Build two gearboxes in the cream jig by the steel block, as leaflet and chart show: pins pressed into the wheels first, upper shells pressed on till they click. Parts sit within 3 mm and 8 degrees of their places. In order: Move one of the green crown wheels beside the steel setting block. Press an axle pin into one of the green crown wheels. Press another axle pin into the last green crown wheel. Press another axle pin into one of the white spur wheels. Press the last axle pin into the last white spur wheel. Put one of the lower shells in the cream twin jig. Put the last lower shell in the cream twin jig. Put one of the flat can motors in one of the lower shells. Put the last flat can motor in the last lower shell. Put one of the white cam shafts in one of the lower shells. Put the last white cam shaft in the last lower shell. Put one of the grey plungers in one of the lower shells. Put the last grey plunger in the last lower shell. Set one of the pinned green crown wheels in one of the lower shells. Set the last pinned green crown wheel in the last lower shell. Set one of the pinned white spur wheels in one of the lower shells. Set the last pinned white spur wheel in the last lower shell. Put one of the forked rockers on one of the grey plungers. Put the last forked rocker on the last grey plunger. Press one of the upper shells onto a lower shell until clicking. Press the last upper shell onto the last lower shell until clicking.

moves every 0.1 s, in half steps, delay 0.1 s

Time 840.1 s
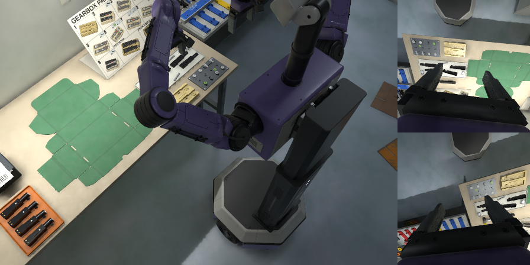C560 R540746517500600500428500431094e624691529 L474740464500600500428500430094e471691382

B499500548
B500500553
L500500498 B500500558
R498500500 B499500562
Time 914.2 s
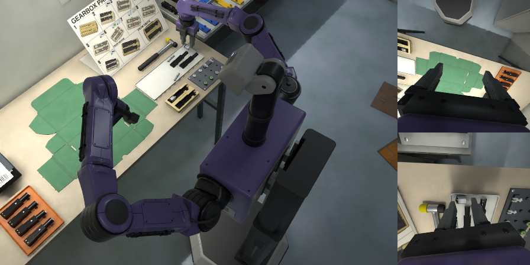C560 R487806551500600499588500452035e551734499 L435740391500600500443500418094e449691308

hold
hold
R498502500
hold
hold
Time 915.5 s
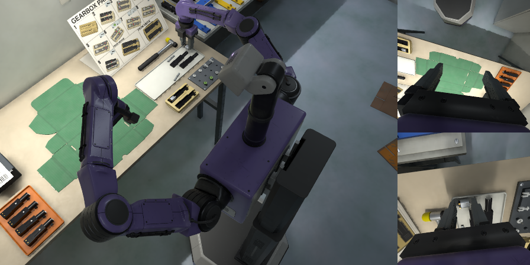C560 R486810551500600500579500439035e548736498 L435740391500600500443500418094e449691308

hold
R500500500500500498497
hold
R500500498500500500497
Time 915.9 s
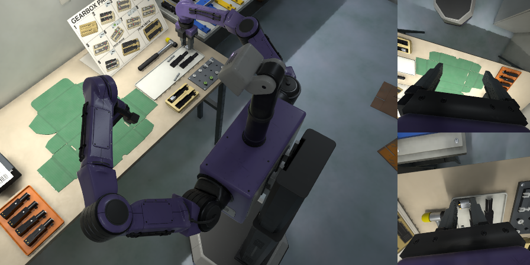C560 R486810552500600500579500439032e547737498 L435740391500600500443500418094e449691308

hold
R500500500500500500497
R500500500
R500500500500500500497
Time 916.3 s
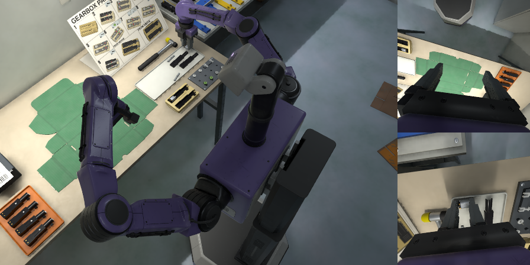C560 R486810551500600500579500439026e547737498 L435740391500600500443500418094e449691308

hold
R500500500500500500497
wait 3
R500494500
R498488496
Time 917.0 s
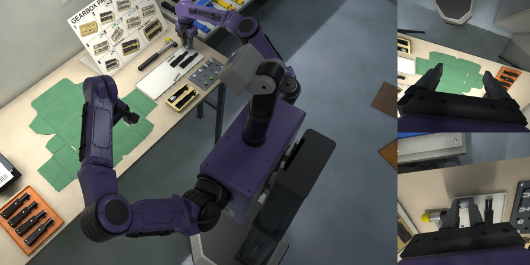C560 R486810551500600500579500439024e547737498 L435740391500600500443500418094e449691308

R498474480500492500500
R495464455500482500500
R493462417500462500500
R491466382500444500500
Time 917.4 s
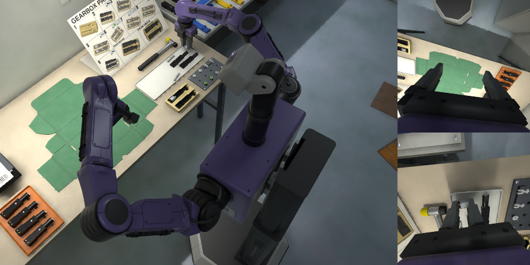C560 R485807548500600500582500443024e550734498 L435740391500600500443500418094e449691308

R489474354500428500500e569470510
R486482337500418500500e560480507
R487488329500414500500e544488505
R486492327498412500500e530488501
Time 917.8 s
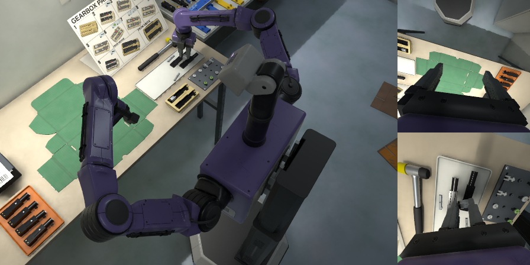C560 R483803527500600501597500476024e560729500 L435740391500600500443500418094e449691308

R488496325498410500500e514490500
R488498325498410500500e498496500
R488502325498410498500
R488504327498410498500
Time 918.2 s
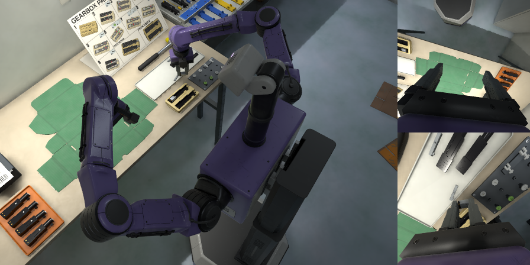C560 R481802500500600501597500523024e563727500 L435740391500600500443500418094e449691308

R488506338498414500500
R491508352498418500500
R494508380498434500500e462506494
R494508409498452500500
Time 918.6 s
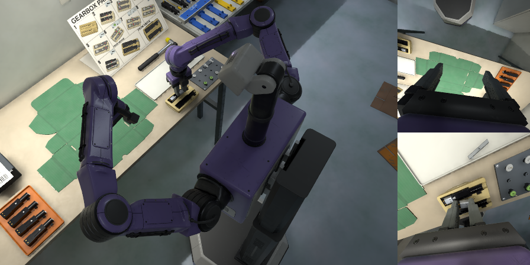C560 R480803476500600501578500563024e558726499 L435740391500600500443500418094e449691308

R496510443498472500500
R497510470
R499508488500494500500
hold
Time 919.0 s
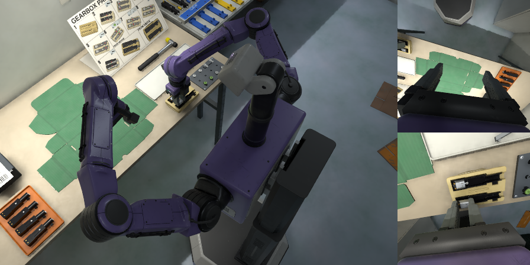C560 R479804467500600500566500575024e553727499 L435740391500600500443500418094e449691308

hold
hold
R500502500
R500504500
R500512500
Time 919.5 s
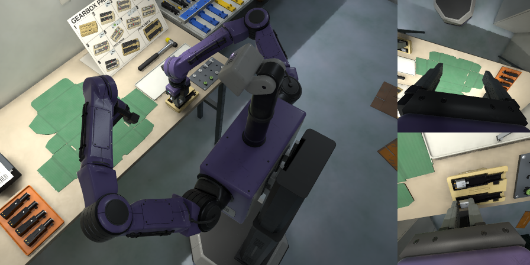C560 R479805467500600500566500575024e553727499 L435740391500600500443500418094e449691308

R500518500
R500520500
R500518500
R500512500
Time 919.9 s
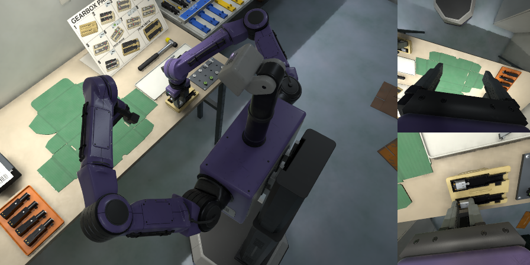C560 R479807467500600500566500575024e553728499 L435740391500600500443500418094e449691308

hold
hold
hold
R500500500500500500507
hold
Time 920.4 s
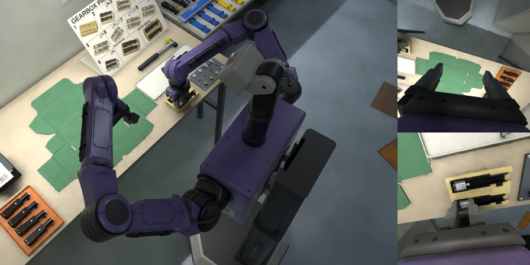C560 R479809467500600500566500575024e552729499 L435740391500600500443500418094e449691308

hold
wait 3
R500492500
R502484502498502500500
R508476517484518498500
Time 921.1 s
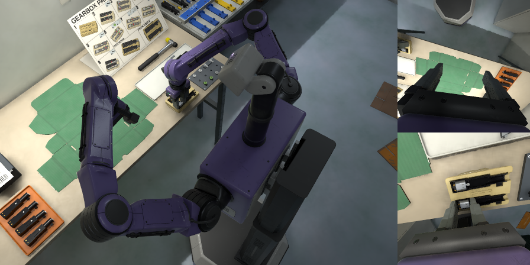C560 R479808467500600500566500575031e552729499 L435740391500600500443500418094e449691308

R516470536466538496500
R528472570442568495500
R539474597422594495477e613540517
R548480622412614494500
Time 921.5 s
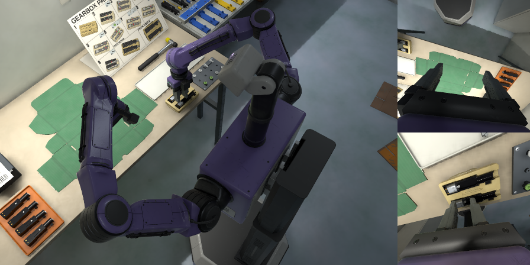C560 R481804473500598482581511558028e559729500 L435740390500600500443500418094e449691308

R551484635406624491500
R551490635401624487500
R544494626399616484500
R536500605405594489500
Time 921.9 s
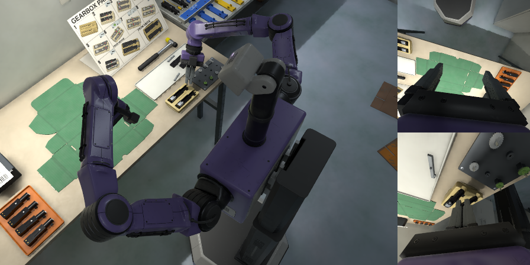C560 R489802492480579442598518490007e576735501 L435740391500600500443500418094e449691308

R527504582420572495500
R516504552446544500500
hold
hold
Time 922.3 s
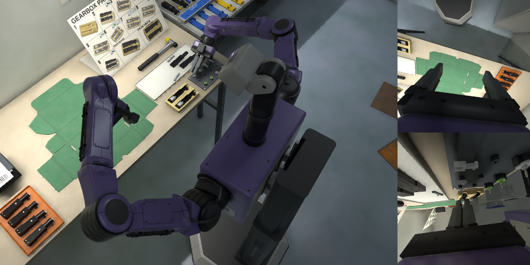C560 R493802505457552427587502450007e581741501 L435740391500600500443500418094e449691308

R500500502
hold
hold
R500508498
R500514498
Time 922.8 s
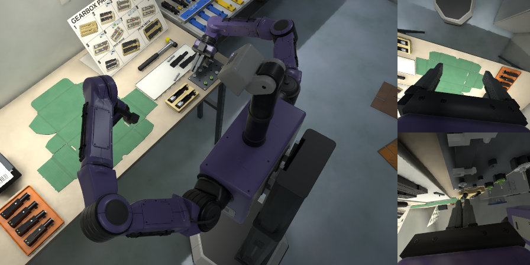C560 R493802505455550426586500448007e581742501 L435740391500600500443500418094e449691308

R500516498
R500516500
R500514500
R500514500
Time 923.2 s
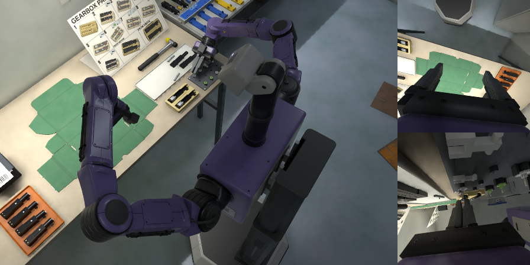C560 R493804505455550426586500448007e580742501 L435740391500600500443500418094e449691308

hold
hold
hold
hold
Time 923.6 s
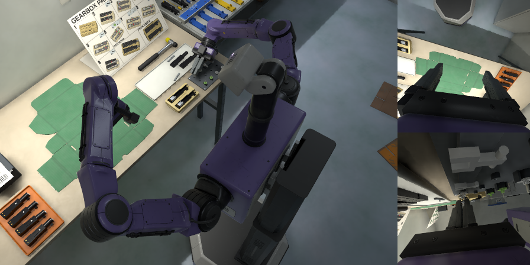C560 R493806505455550426586500448007e579743501 L435740391500600500443500418094e449691308

R500500500500500500497
hold
hold
hold
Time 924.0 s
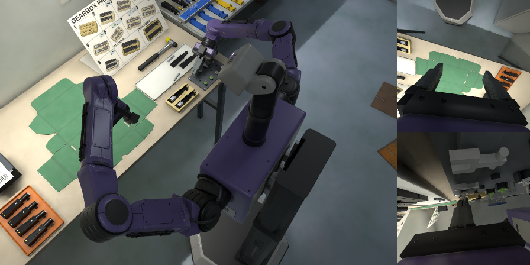C560 R493806505455550426586500448001e579743501 L435740391500600500443500418094e449691308

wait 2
R500492500
R500484498500498498500
R495476489509488495500
R489476477521472488500
R479478457540444484500
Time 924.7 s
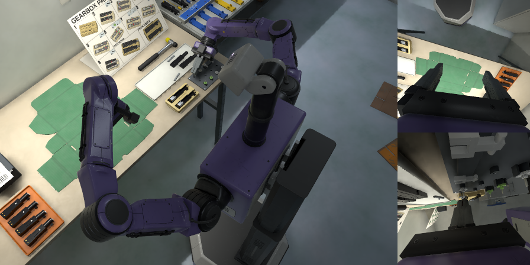C560 R493804505458552426587500451001e579742501 L435740391500600500443500418094e449691308

R471486440559422481500e423460503
R464492425574406484500e411454500
R461498419584398491500e414450494
R465504419588394504500e426450492
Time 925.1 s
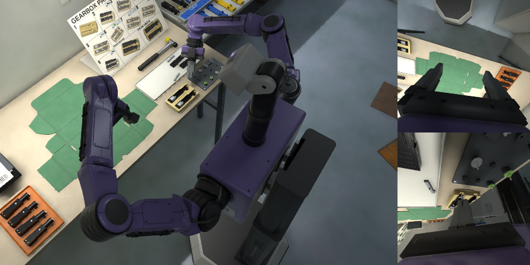C560 R489802495491575435599501488001e570737502 L435740391500600500443500418094e449691308

R468508428587392514500e443456489
R477512439583394528500e474474495
R481516452576396537500e496484498
R486518466560412539500e516498502
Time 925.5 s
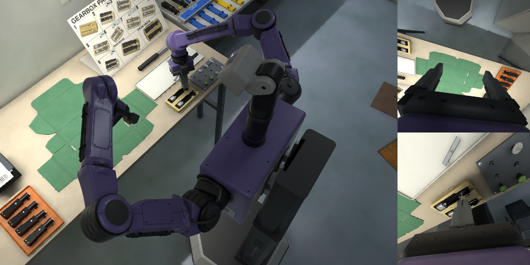C560 R484804484511597477589501545001e560730500 L435740391500600500443500418094e449691308

R489516477544432533500e518504502
R492512485526458523500
hold
R498504498506490505500
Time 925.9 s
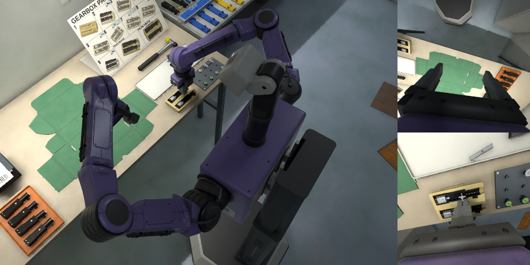C560 R483806480498600502568500573001e562730501 L435740391500600500443500418094e449691308

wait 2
R500500500500500500500
hold
R500502500
R500504500
